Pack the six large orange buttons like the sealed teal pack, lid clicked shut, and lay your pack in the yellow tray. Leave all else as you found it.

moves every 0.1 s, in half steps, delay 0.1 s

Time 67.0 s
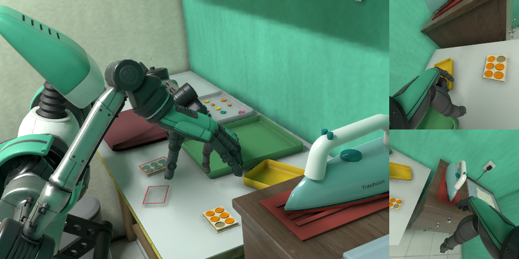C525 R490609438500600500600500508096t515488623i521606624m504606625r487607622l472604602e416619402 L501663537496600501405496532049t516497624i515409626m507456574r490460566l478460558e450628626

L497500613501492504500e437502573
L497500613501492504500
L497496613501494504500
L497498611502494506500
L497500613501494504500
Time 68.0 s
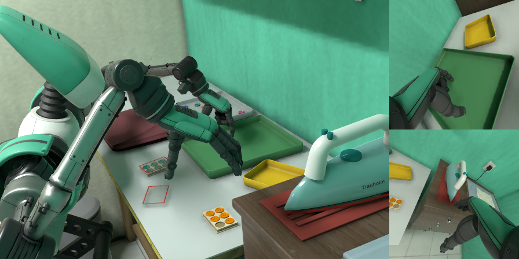C525 R490609438500600500600500508096t515488623i521606624m504606625r487607622l472604602e416619402 L500663598490599501403490520049t515497625i515409626m507456574r491460566l479461559e414628653

L499500613499494503500
L497500613501494502500
L497498613501494504500
L497498613501492504500
L497500613501492504500
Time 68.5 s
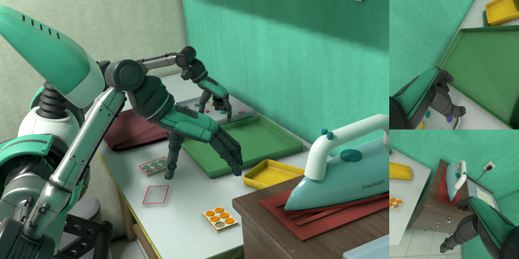C525 R490609438500600500600500508096t515488623i521606624m504606625r487607622l472604602e416619402 L500663628487599501402487515049t515497625i515409626m507456574r491460566l479461559e403628656

L497500613503494503500
L499498613503494501500
L499498613501494502500
L497498613501494504500
L497500611501494504500e518494498
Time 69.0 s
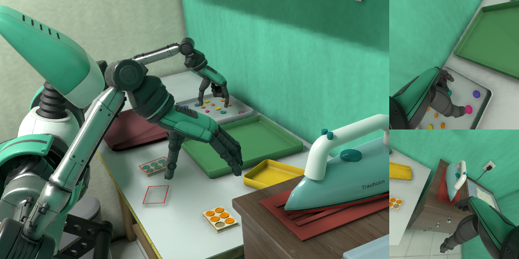C525 R490609438500600500600500508096t515488623i521606624m504606625r487607622l472604602e416619402 L500662658484599500402484508049t515497625i515409626m507456574r491460566l479461559e403628656

L499498613503492501500
L499496611503492501500
L499500604503494503500
L501504593503494503500
L500512568
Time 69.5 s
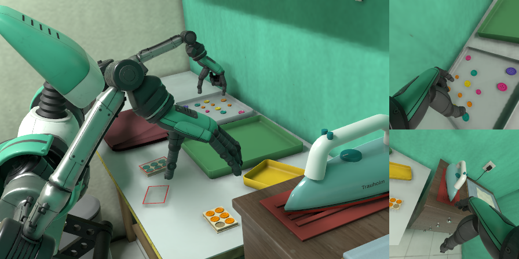C525 R490609438500600500600500508096t515488623i521606624m504606625r487607622l472604602e416619402 L499663688481598500402481502049t515497625i515409626m507456574r491460566l479461559e414627653

L500516542
L498512520
L500504506
hold
hold
